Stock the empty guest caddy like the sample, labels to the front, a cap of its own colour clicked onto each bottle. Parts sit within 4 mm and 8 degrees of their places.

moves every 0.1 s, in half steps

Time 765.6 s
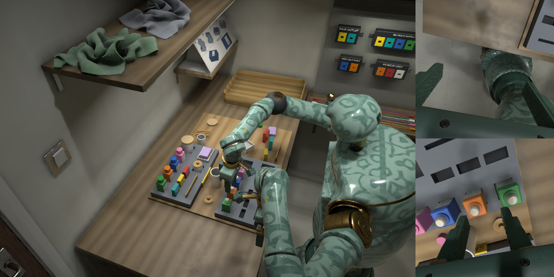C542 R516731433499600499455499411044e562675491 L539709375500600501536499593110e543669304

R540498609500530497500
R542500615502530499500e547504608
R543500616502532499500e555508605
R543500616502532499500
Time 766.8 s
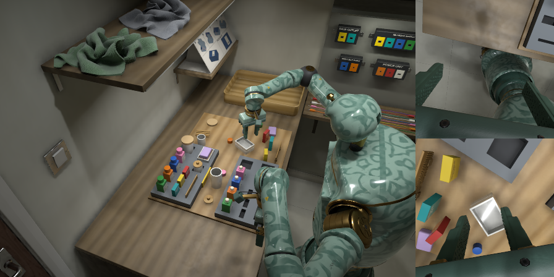C542 R542731507499600499408499461044e605677544 L539709375500600501536499593110e543669304

R543502616502532499500
R542504617502532499500
R543512616502532499500
R543532616502532499500
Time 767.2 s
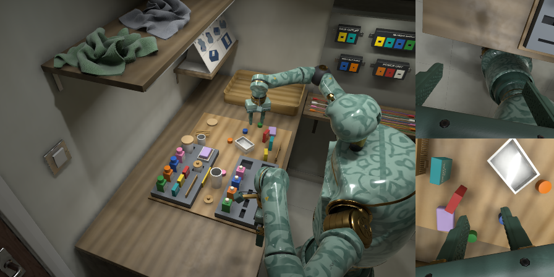C542 R552733534499600499401499486044e622680549 L539709375500600501536499593110e543669304

R544554613502532499500
R540572606502530499500
R535578590502524499500
R526564566502518499500
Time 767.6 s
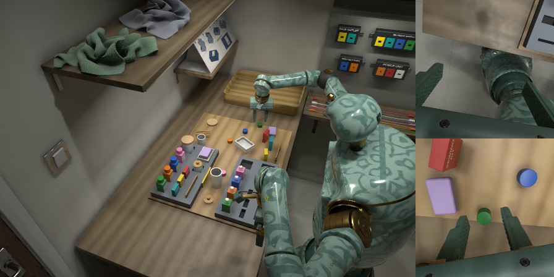C542 R559746553499600499400500505044e631686551 L539709375500600501536500593110e543669304

R518544542502512499500
R509520521
hold
R500500500
hold
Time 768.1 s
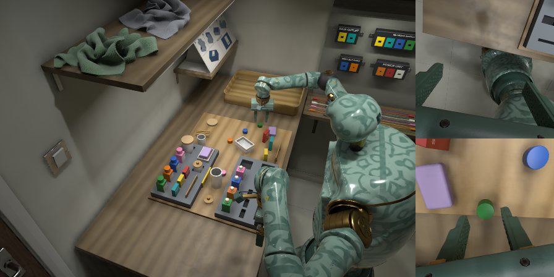C542 R561751559500600500401500510044e633688551 L539709375500600501536500593110e543669304

hold
R502502499
R499510498
R499520498501502502500
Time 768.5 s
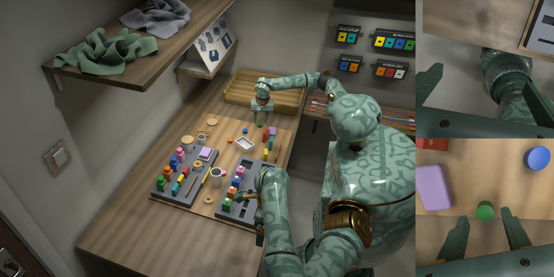C542 R561753559500600500401500510044e632688551 L539709375500600501536500593110e543669304

R499526498
R500526500
R502522499
R502514499
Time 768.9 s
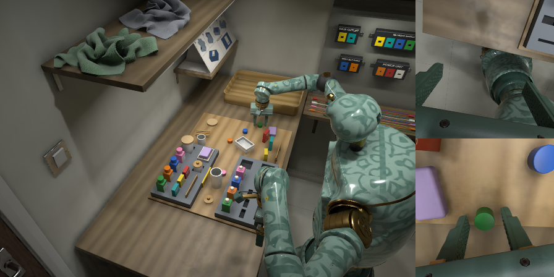C542 R561758559499600500401499511044e632690551 L539709375500600501536500593110e543669304

R502508499
R500502500500500500472
R500500500
hold
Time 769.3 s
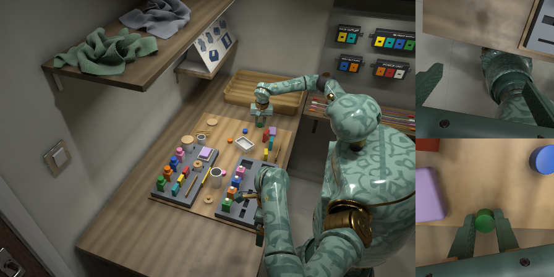C542 R561759559499600500401499511026e632691551 L539709375500600501536500593110e543669304

hold
R500496497
R496478485
R489456470
R479428445
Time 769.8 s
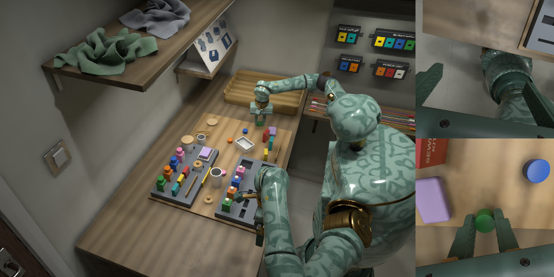C542 R559755556499600500401499511026e632689551 L539709375500600500536500593110e543669304

R471406421
R463398402
R460406391
R459434387
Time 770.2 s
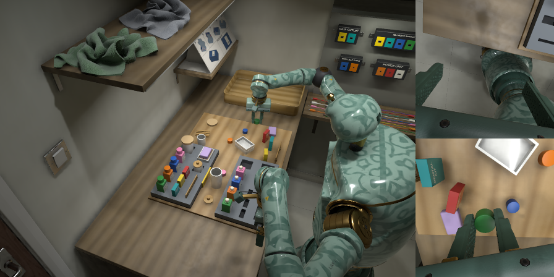C542 R551733533500600501401500511026e624682550 L539709375500600500536500593110e543669304

R458464385
R458486385
R458496385498500501500e425486473
R461500386e419490465
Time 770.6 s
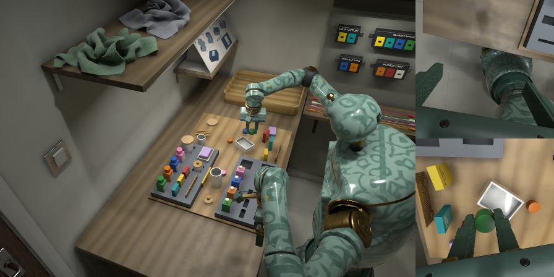C542 R543730509500600501401500511026e608679545 L539709375500600500536500593110e543669304

R461500386
R460500384
R458500385
R458500385
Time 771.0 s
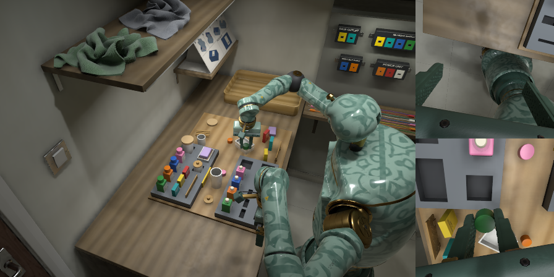C542 R534730484501600501401501511026e590678535 L539709375500600500536500593110e543669304

R460500384
R460500384
R459500387
R458498385
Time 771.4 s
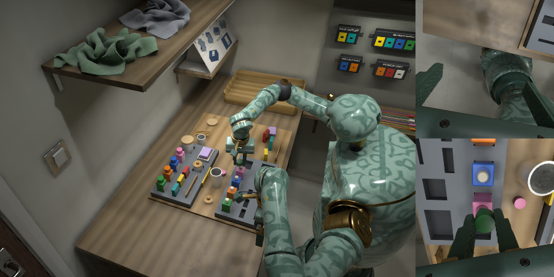C542 R526730460501600501401501511026e573678518 L539709375500600500536500593110e543669304

R458498385
R459500387500500503500
R459502390
R462508397e468514398
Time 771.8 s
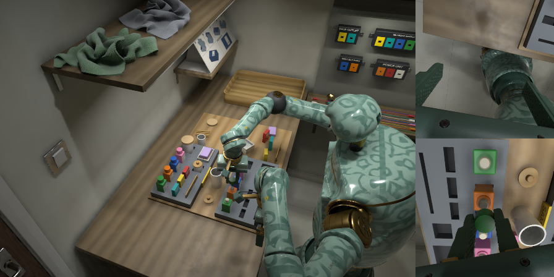C542 R517730436501600501401501511026e562677495 L539709375500600500536500593110e543669304

R468512411e478520411
R476518435
R483518460
R491510482
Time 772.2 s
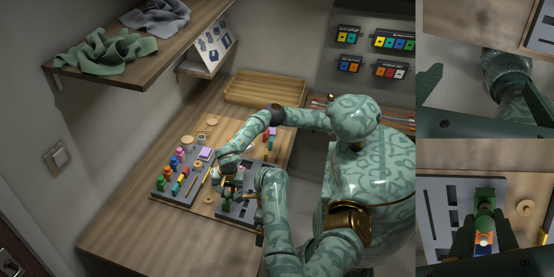C542 R513734424501600500401501511026e559681480 L539709375500600500536500593110e543669304

R498504494
hold
hold
R500504500
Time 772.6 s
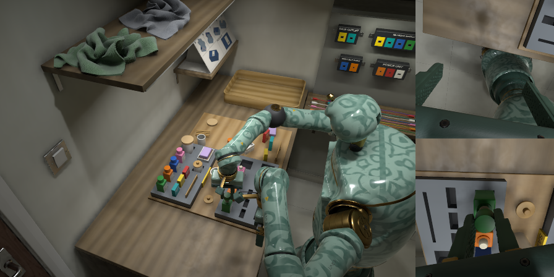C542 R513734423500600500401500511026e559681479 L539709375500600501536500593110e543669304

R502508499498500501500
R502512499
R500512500
R502514499
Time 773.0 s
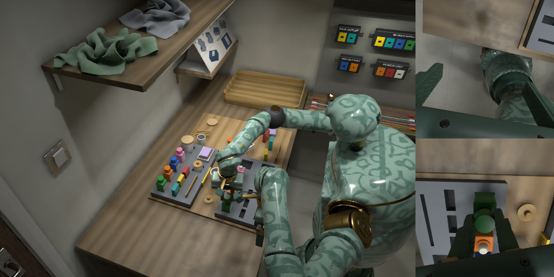C542 R512737423500600499401500511026e559683479 L539709375500600501536500593110e543669304

R502514499
R501516502
R501516502
R501522502
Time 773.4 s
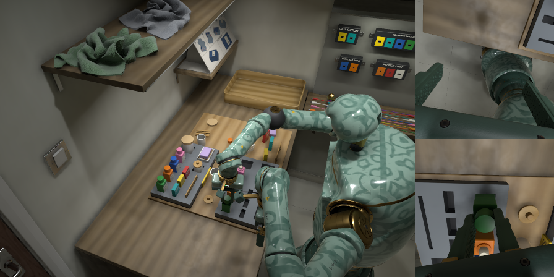C542 R513739423499600499401499511026e558684479 L539709375500600501536500593110e543669304

R501524502
hold
R501520502
R501508502
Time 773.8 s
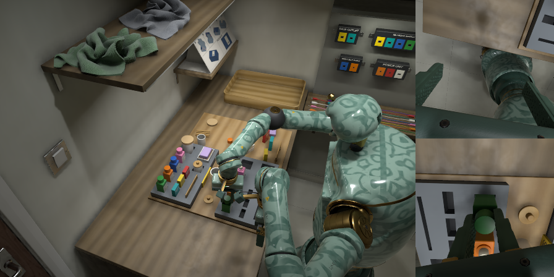C542 R513739423499600499401499511026e558685479 L539709375500600501536500593110e543669304

R501500502
R501498502
hold
hold
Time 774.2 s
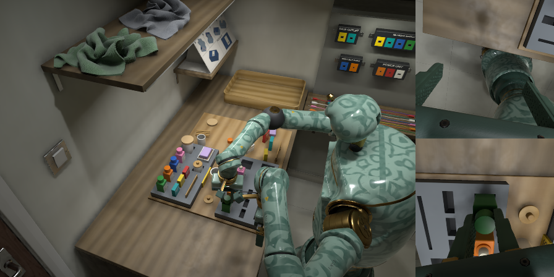C542 R513739423500600499401500511025e558684480 L539709375500600501536500593110e543669304

hold
R502498499500500500511
hold
hold
hold
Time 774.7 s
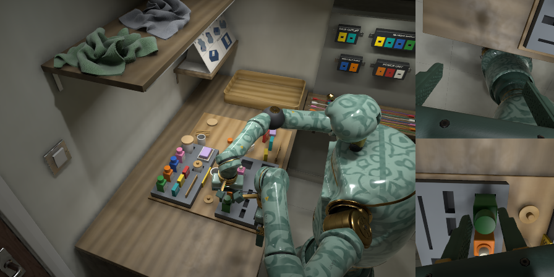C542 R513739423500600499401500511036e558684480 L539709375500600501536500593110e543669304

R500496500
R499478506500502500500
R501460514500506500500
R503454539500516500500
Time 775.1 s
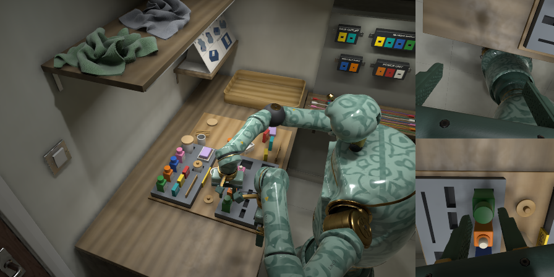C542 R513734425500600499401500514036e559682481 L539709375500600501536500593110e543669304

R504460566500528500500
R508476593500540500500
R510490612500548500503
R510498622500552500500e531510598
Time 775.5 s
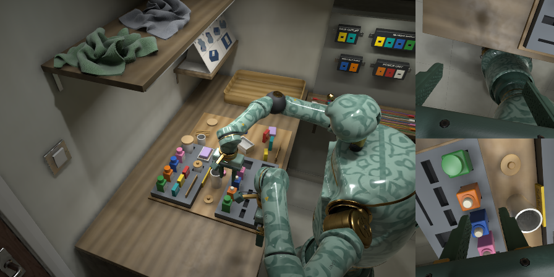C542 R514729446499600499410499544039e563678497 L539709375500600501536499593110e543669304

R511500627502552499500
R512500628502554499500
R512500628502554499500
R511500627502554499500
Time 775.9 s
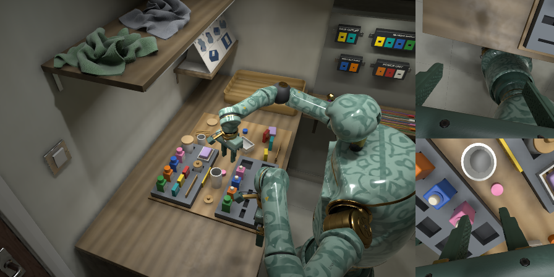C542 R516729473499600500434500575039e572680516 L539709375500600501536499593110e543669304

R509502628502554499503
R509504628500554500500
R511510627500554500503
R511532624502552499500
